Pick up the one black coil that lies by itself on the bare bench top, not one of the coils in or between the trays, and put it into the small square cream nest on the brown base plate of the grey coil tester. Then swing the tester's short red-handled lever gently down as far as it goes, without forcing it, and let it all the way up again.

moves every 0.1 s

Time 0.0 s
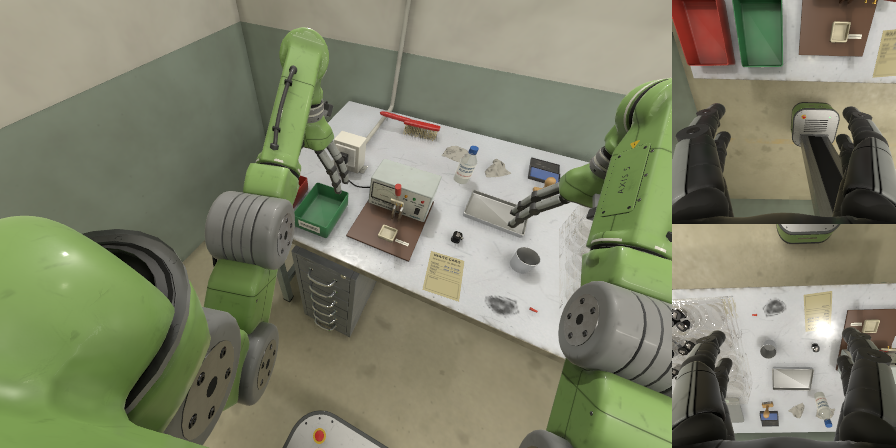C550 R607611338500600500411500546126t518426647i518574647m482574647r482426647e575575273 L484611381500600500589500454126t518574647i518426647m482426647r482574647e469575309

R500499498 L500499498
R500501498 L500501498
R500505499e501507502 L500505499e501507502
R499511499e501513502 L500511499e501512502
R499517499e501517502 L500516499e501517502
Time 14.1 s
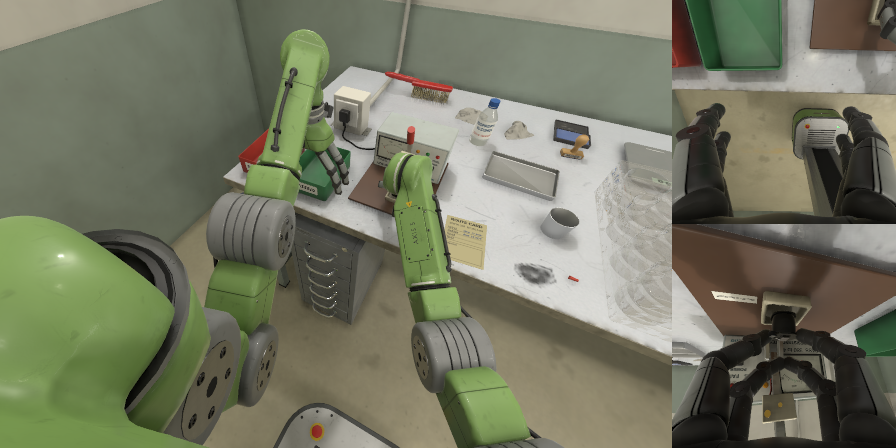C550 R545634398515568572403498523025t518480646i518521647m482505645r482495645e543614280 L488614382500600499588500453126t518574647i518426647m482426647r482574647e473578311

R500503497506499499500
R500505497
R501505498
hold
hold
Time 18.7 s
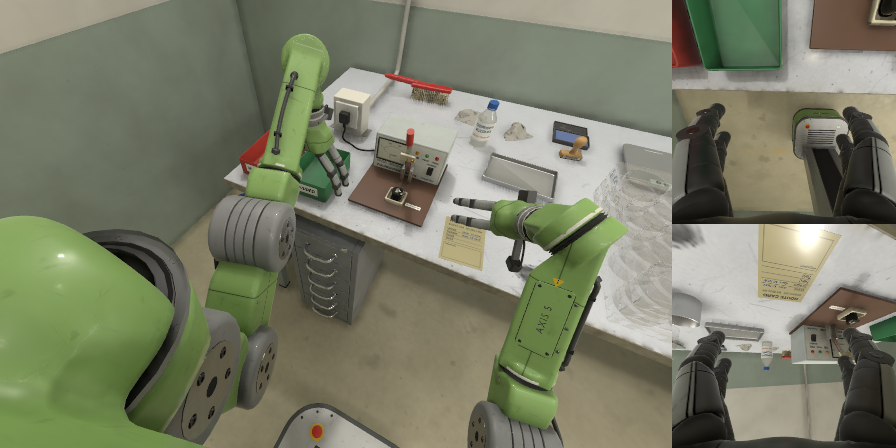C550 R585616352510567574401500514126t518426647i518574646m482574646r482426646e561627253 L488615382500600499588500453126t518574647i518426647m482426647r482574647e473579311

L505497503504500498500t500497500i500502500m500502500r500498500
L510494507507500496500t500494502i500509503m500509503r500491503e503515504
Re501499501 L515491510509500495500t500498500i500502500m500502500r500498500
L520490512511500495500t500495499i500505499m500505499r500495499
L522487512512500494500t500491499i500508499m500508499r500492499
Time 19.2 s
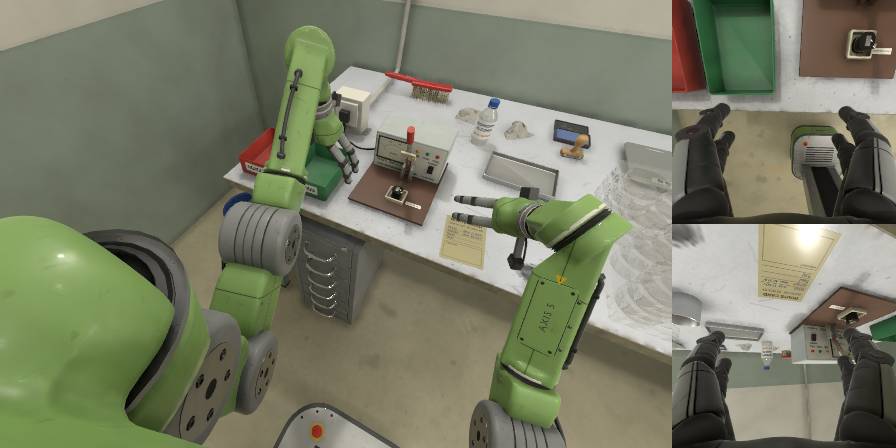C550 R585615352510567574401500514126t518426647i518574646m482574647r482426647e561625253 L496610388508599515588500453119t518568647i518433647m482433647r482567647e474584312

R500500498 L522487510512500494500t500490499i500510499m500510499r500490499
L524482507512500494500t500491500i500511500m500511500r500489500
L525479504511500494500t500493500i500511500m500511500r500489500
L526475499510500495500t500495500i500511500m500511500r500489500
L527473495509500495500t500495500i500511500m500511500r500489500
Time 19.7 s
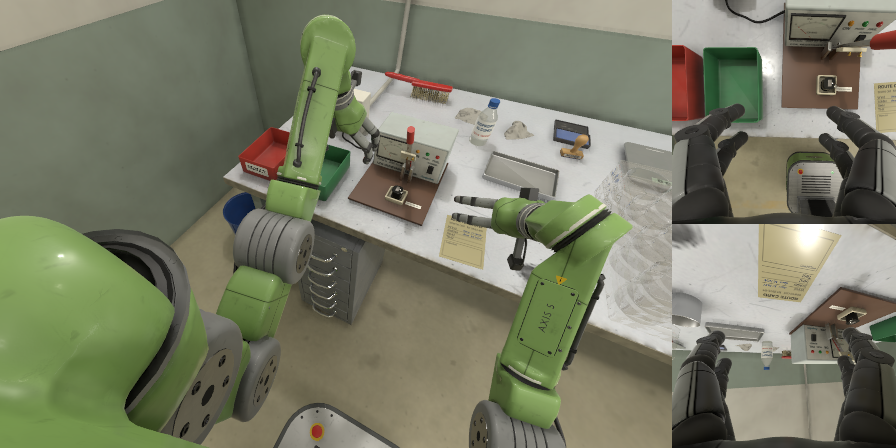C550 R585615352510567574401500514126t518426647i518574646m482574647r482426647e561625253 L510599391518592534588500453089t518555647i518450647m482450647r482550647e478588312

L528473494508500496500t500494500i500510500m500510500r500490500
L528475495507500496500t500492500i500506500m500506500r500494500
L530480498506500496500t500491500i500505500m500505500r500495500
L531486500505500497500t500491500i500505500m500505500r500495500
L530489502505500498500t500491500i500505500m500505500r500495500
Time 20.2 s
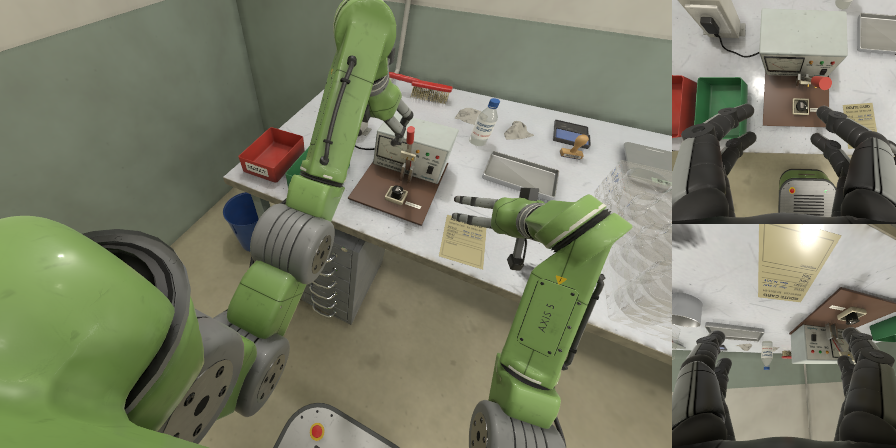C550 R585615353510567574401500514126t518426647i518574646m482574647r482426647e561625253 L526588391523587544589500454067t518543647i518459647m482459647r482541647e485585311

L530491503504500498500t500491500i500505500m500505500r500495500
L528494504503501498500t500495500i500505500m500505500r500495500
L525496504t500495500i500505500m500505500r500495500
L521497504502500499500t500495500i500505500m500505500r500495500
L517497503t500495500i500505500m500505500r500495500
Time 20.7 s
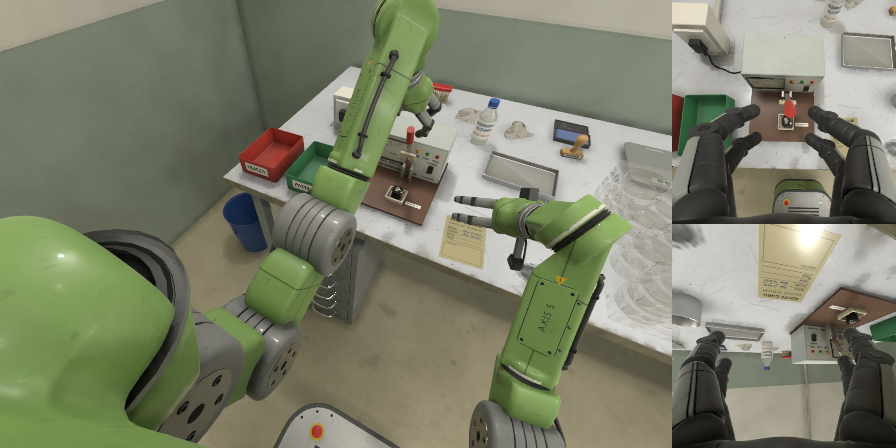C550 R585615352510567574401500514126t518426647i518574646m482574647r482426647e561625253 L540586393525585547588500453051t518533647i518466647m482466647r482534647e493583314

L510499501t500494499i500510498m500510498r500490498
L503499499501500499500t500487497i500519495m500519495r500481495
Lt500499500i500501500m500501500r500499500
Lt500503501i500495501m500495501r500505501
hold
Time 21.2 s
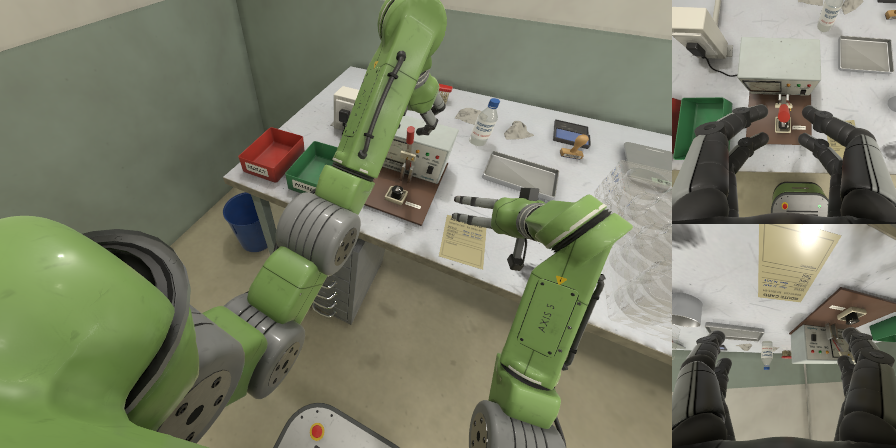C550 R585615352510567574401500514126t518426647i518574646m482574647r482426647e561625253 L542585394526584548588500453040t518529646i518472646m482473646r482527646e494583314

Li500495501m500495501r500505501
Lt500501500
L499499498
hold
hold
hold
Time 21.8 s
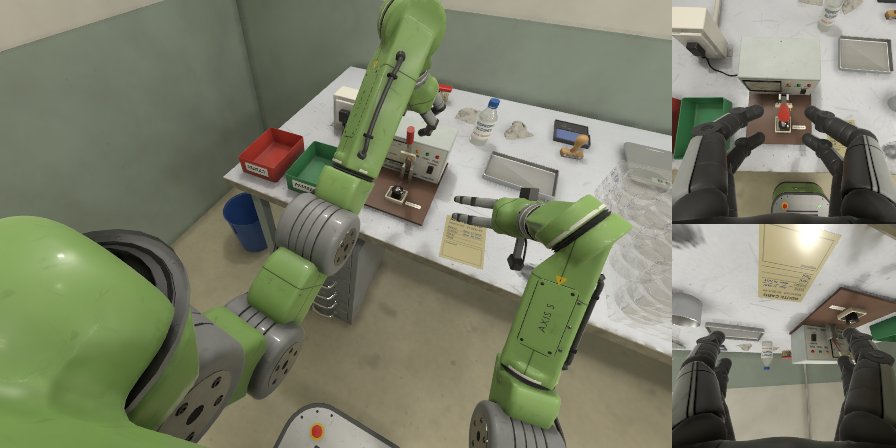C550 R585615352510567574401500514126t518426647i518574646m482574647r482426647e561625253 L542585393526584548588500453045t518530646i518470647m482470647r482530647e494583314

L501505501t500498500i500503500m500503500r500497500
L502510503t500494499i500509498m500509498r500491498
L503513504t500496500i500504500m500504500r500496500
L503513505t500497499i500504499m500504499r500495499
L503514505t500500501i500500501m500500501r500500501
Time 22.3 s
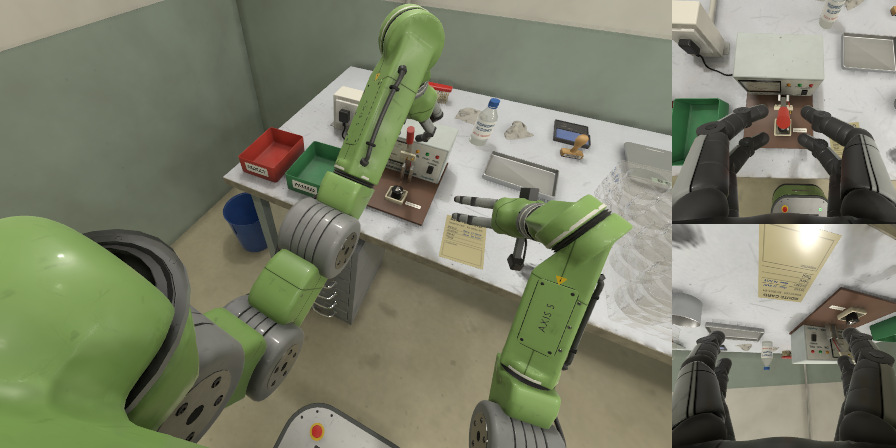C550 R585615352510567574401500514126t518426647i518574646m482574647r482426647e561625253 L543591396526584548588500453034t518525646i518475646m482475646r482525646e495586314

L503513505t500496501i500504501m500504501r500496501
L503511504
L503508503t500499500i500502500m500502500r500498500
L501505501t500494498i500508498m500508498r500492498
Lt500499500i500501500m500501500r500499500
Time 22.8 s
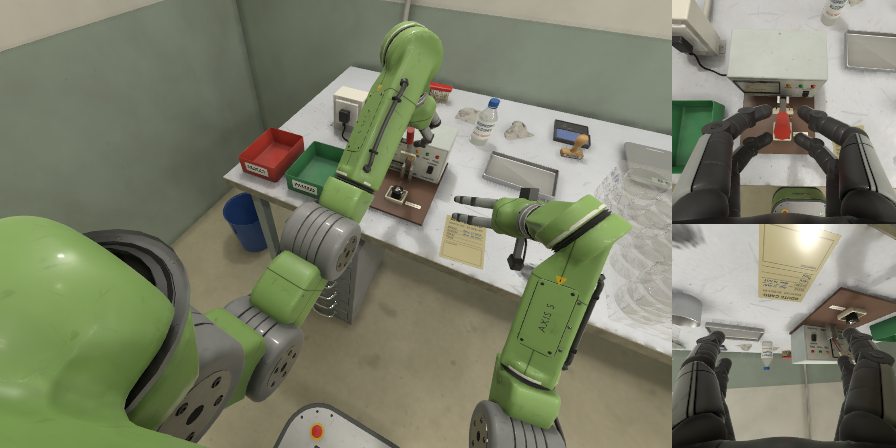C550 R585615352510567574401500514126t518426647i518574646m482574647r482426647e561625253 L545597398526584548588500453024t518520646i518481646m482481646r482519646e495589315

Lt500499500
Lt500499501i500501501m500501501r500499501
Lt500495500i500505500m500505500r500495500
hold
Lt500495500i500505500m500505500r500494500
Lt500495500i500505500m500505500r500495500
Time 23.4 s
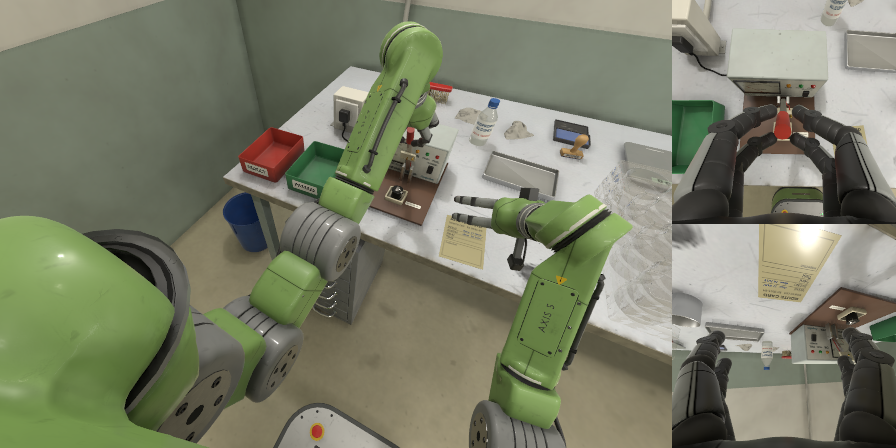C550 R585615352510567574401500514126t518426647i518574646m482574647r482426647e561625253 L545596398526584548588500453014t518515647i518485647m482485647r482515647e495589315

Lt500495500i500505500m500505500r500495500
Lt500495500i500505500m500505500r500495500
Lt500495500i500505500m500505500r500495500
Lt500495500i500505500m500505500r500495500
Lt500495500i500505500m500505500r500495500
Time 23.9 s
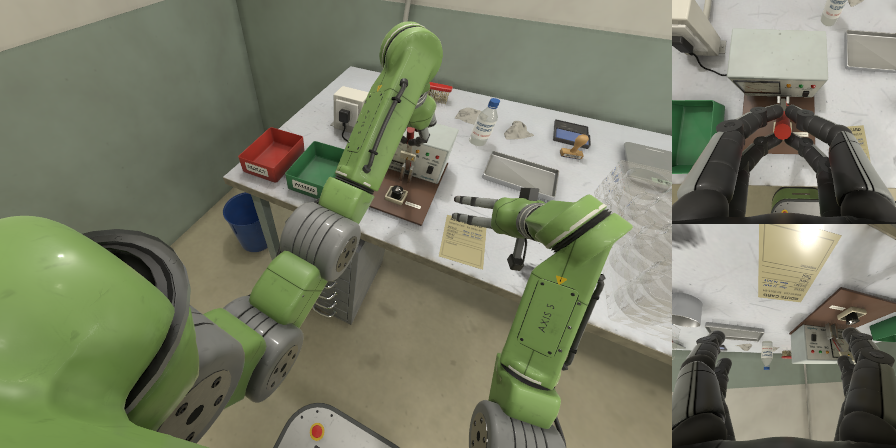C550 R585615352510567574401500514126t518426647i518574646m482574647r482426647e561625253 L545596398526584548588500453000t518508647i518492647m482492647r482508647e495589315

Lt500497499i500505498m500505498r500495498
Lt500493497i500511495m500511495r500489495
Lt500489495i500517492m500517492r500483492
Lt500488494i500518491m500518491r500482491
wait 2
L498502496502500499500
L496505493503500499500
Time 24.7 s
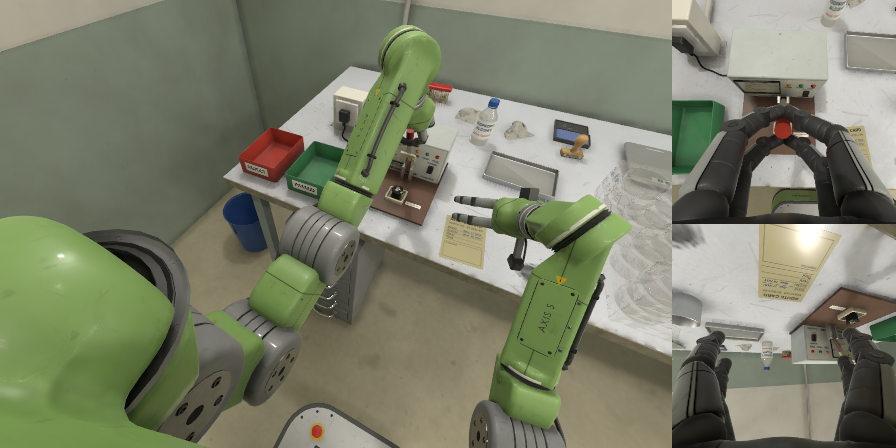C550 R585615352510567574401500514126t518426647i518574646m482574647r482426647e561625253 L544597397526583549588500453000t518505646i518495646m482494646r482505646e494590314

L496506492503500499500
L497505492503500498500t500490495i500514493m500515493r500485493
L496505492504500498500t500494497i500510496m500510496r500490496
L496506492504500498500t500493497i500511495m500511495r500489495
L496507492504500498500t500491496i500513494m500513494r500487494
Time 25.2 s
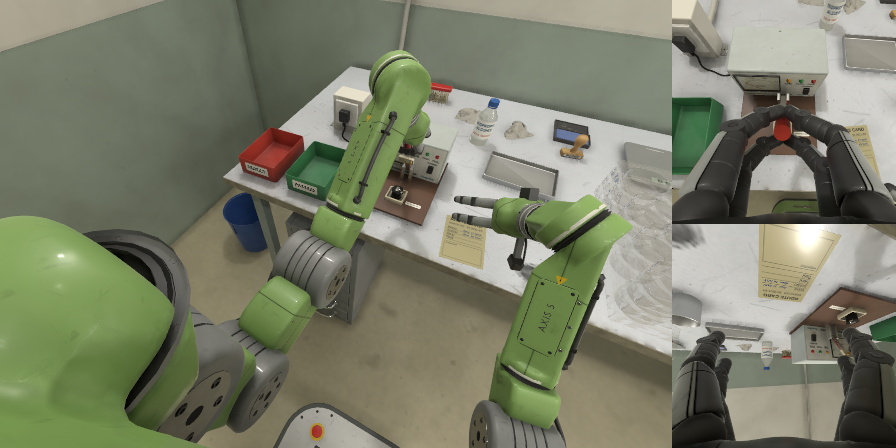C550 R585615352510567574401500514126t518426647i518574646m482574647r482426647e561625253 L543600394529579554588500453000t518506646i518494647m482494647r482505647e491598308

L495507492505500498500t500490496i500515493m500515493r500485493
L495508491505500497500t500489495i500516492m500517492r500483492
L495508490505500497500t500489494i500517491m500517491r500483491
L495509489505500497500t500492496i500512494m500512494r500488494
L494509490505500497500t500495498i500508497m500508497r500492497
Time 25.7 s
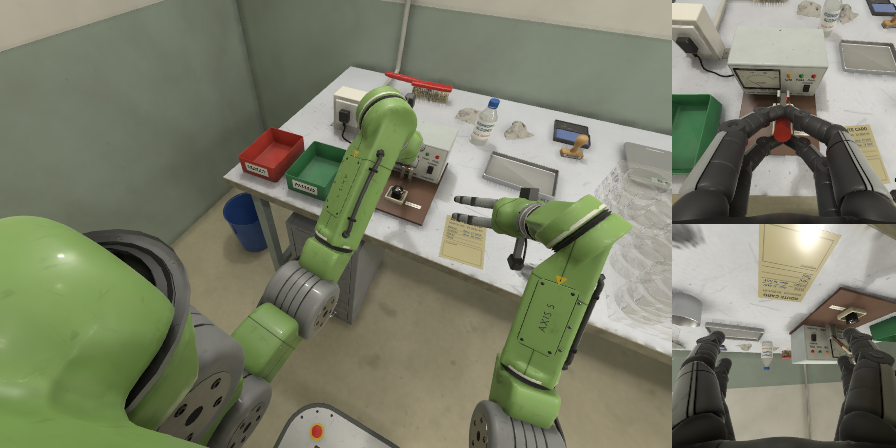C550 R585615352510567574401500514126t518426647i518574646m482574647r482426647e561625253 L540605389533571562588500453000t518505646i518494646m482494647r482505647e487608301

L494509490506500497500
L494510490506500498500t500494497i500510495m500510495r500490495
L495511490506500497500i500510496m500510496r500490496e491522485
Re500500501 L496512491506500497500t500494497i500509496m500509496r500491496
L496512492506500497500
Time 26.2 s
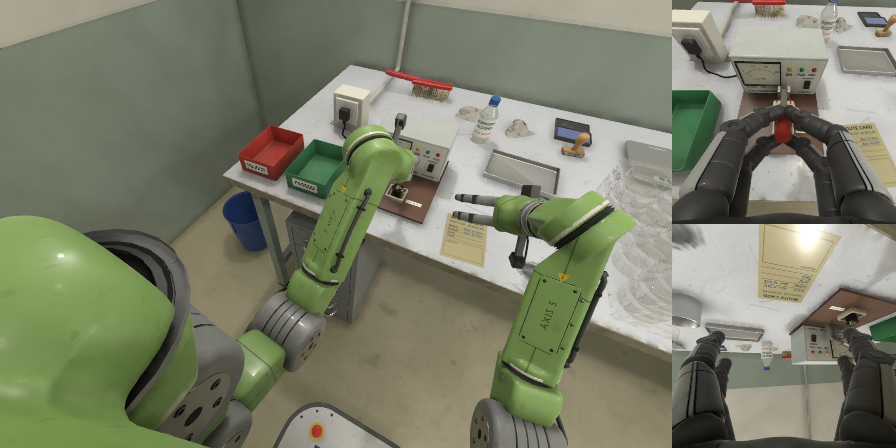C550 R587613353511567574401500515126t518426647i518574646m482574647r482426647e561624254 L539609385538561570588500452000t518506646i518494647m482494647r482506647e482618292

R500498499 L495510491507500497500
L495512491506500497500
L495512492506500496500
L496512493506500496500
L498513494506500497500
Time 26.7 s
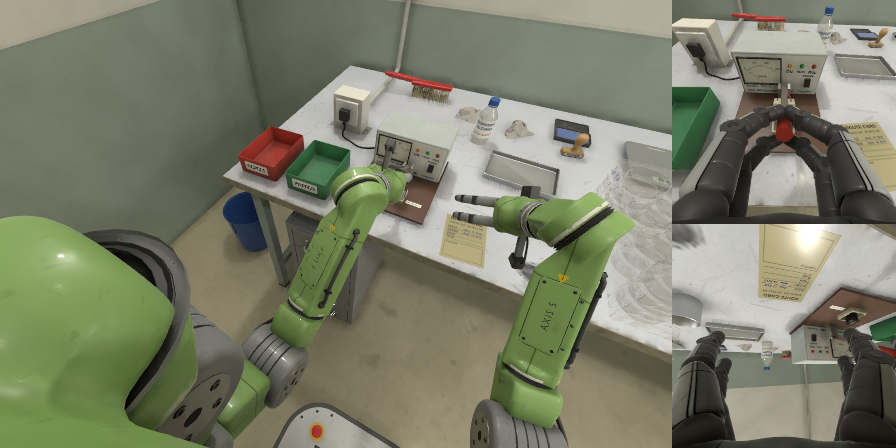C550 R587614353511567574401500515126t518426647i518574646m482574647r482426647e561625253 L537616382541550576588500452000t518506647i518494647m482494647r482506647e475627282

L498514494506500497500
L497514494506500497500t500493497i500510495m500510495r500490495
L497513495506500497500t500492496i500512494m500512494r500488494
L498512495506500497500t500493497i500510495m500510495r500490495
L498512495505500498500t500494497i500509496m500509496r500491496
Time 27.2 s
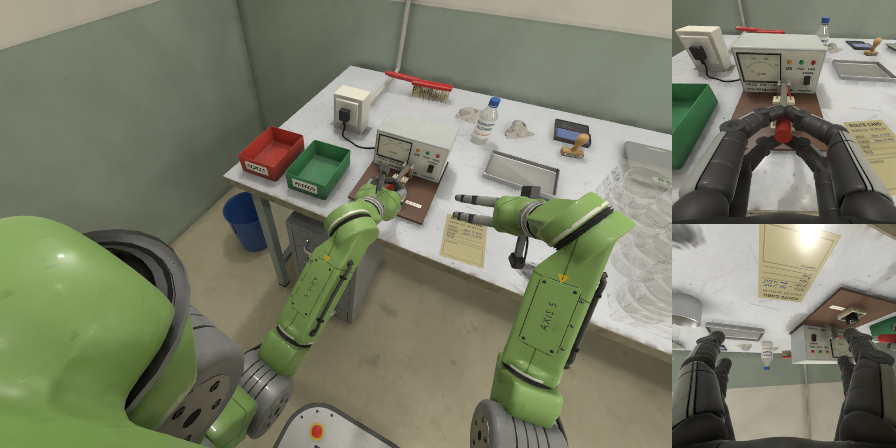C550 R587614353511567574401500515126t518426647i518574646m482574647r482426647e562625253 L536623379544539581588500452000t518506646i518494646m482494647r482505647e468633273

L498512496505500498500t500493497i500511495m500511495r500489495
L499511497505500497500t500494497i500509496m500509496r500491496
L499510497504500497500t500493497i500511495m500511495r500489495
L499510497504500498500t500494497i500509496m500509496r500491496
L499508498504500499500
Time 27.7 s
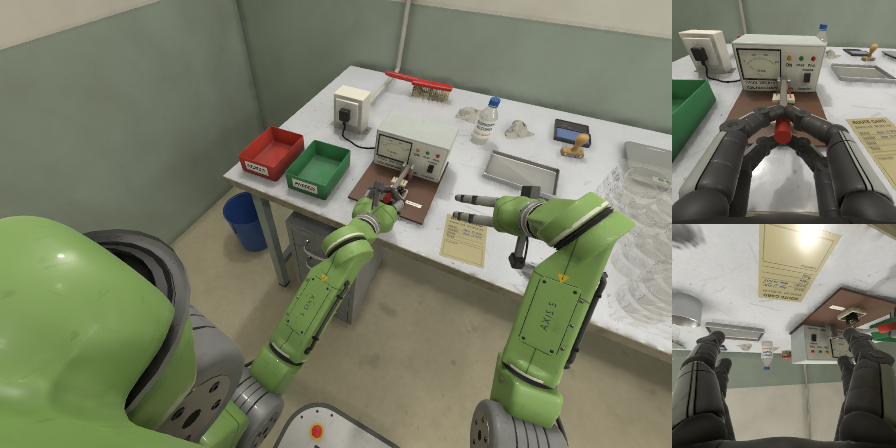C550 R587614353511567574401500515126t518426647i518574646m482574647r482426647e562625253 L535629378545531584588500452000t518506646i518494646m482494647r482505647e464636267

L499506499503500499500t500494498
L499505499502500498500
L500503499502500499500
L500501499501500500500
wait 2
L500500500
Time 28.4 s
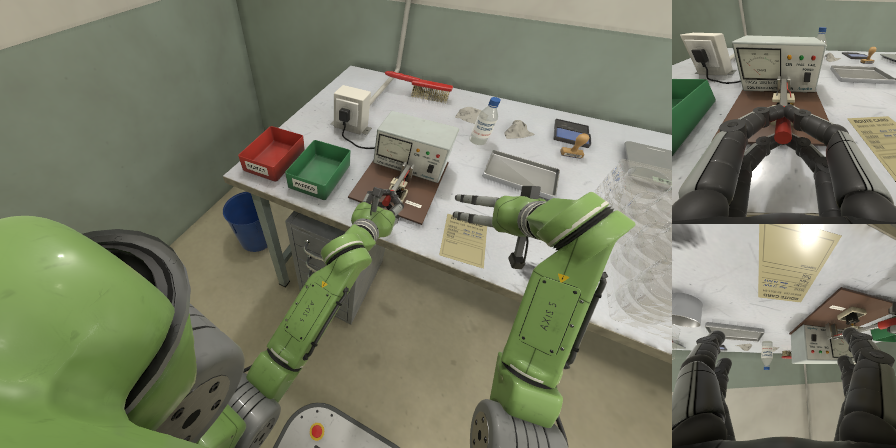C550 R587614353511567574401500515126t518426647i518574646m482574647r482426647e562625253 L535631378546528584588500452000t518506647i518494647m482494647r482505647e463637266

L499501500
L499502500501500499500
L500503499
L500503499501500499500
L500503498502500499500
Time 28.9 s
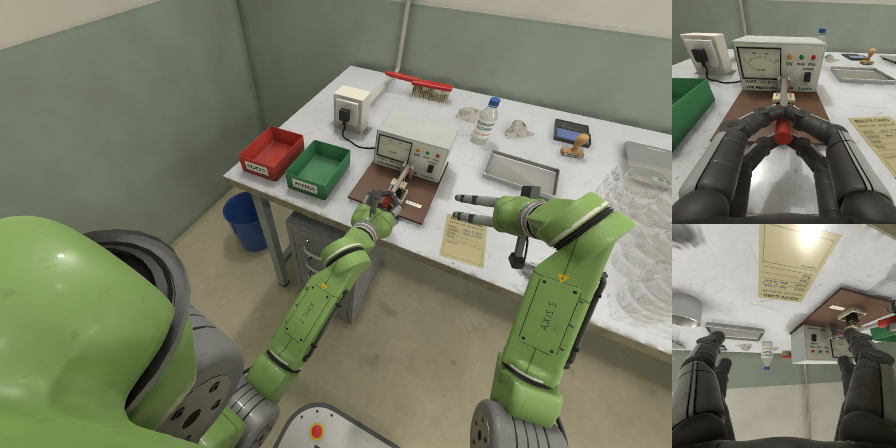C550 R587614353511567574401500515126t518426647i518574646m482574647r482426647e562625254 L535632378546526585588499452000t518506647i518494647m482494647r482505647e462638265

L499503498
L499503498502500500500
L499503499502500499500
L500503499
L499502499501500499500
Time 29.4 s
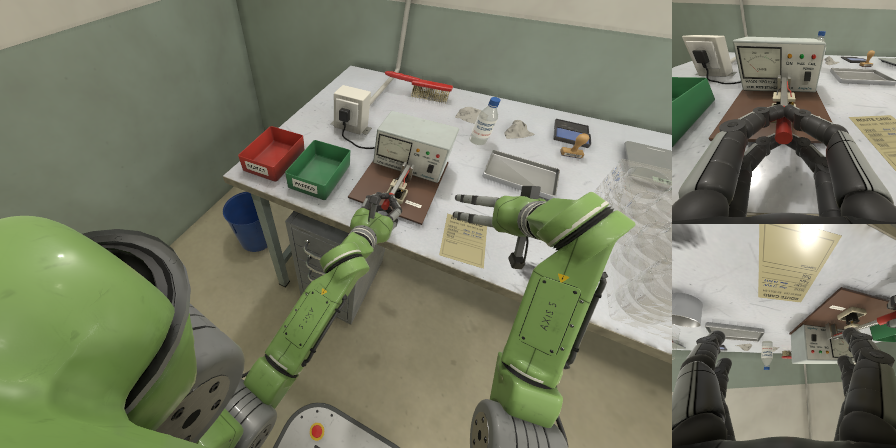C550 R587614353511567574401500515126t518426647i518574646m482574647r482426647e561625253 L535634378546523585588500452000t518506647i518494647m482494647r482505647e461639264

L499502499
L499502499501500500500
L500501499
L500500499501500500500
hold
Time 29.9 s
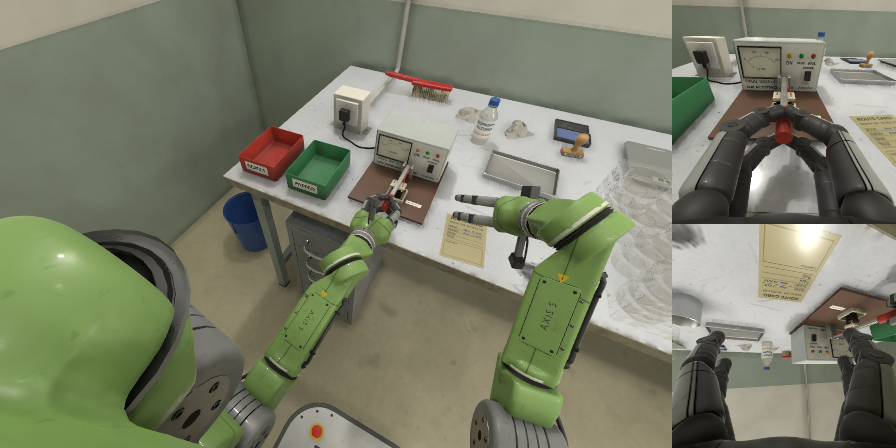C550 R587614353511567574401500515126t518426647i518574646m482574647r482426647e561625254 L535635378547521586588500452000t518506647i518494647m482494647r482505647e461639263

hold
L500501499
hold
L500501499
L500501499501500499500
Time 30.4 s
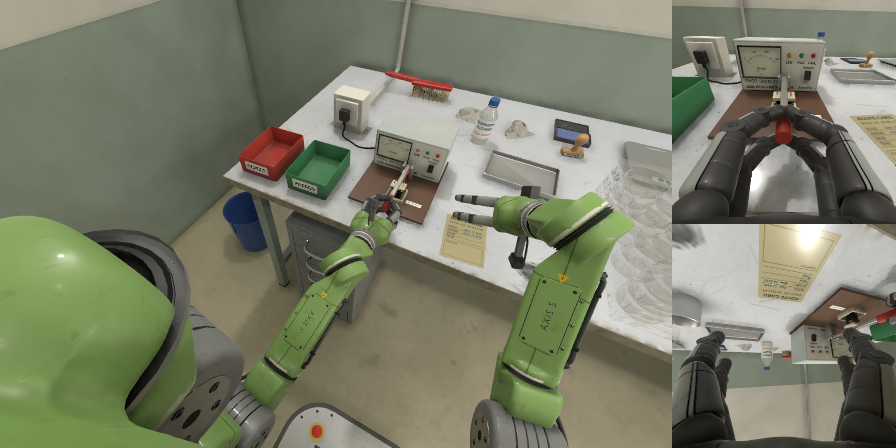C550 R587614353511567574401500515126t518426647i518574646m482574647r482426647e562625254 L535635378547521586588500452000t518506647i518494647m482494647r482505647e461639263

L499502500
L499502500
hold
hold
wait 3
L500501499501500500500
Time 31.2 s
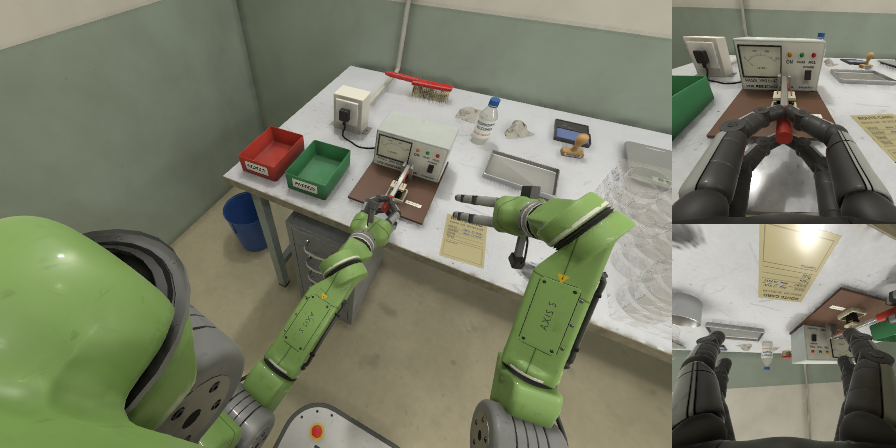C550 R587614353511567574401500515126t518426647i518574646m482574647r482426647e562625254 L535636378547520586588500452000t519506647i518494647m482494647r482505647e461639263

hold
Lt500494497
L500501499
hold
hold
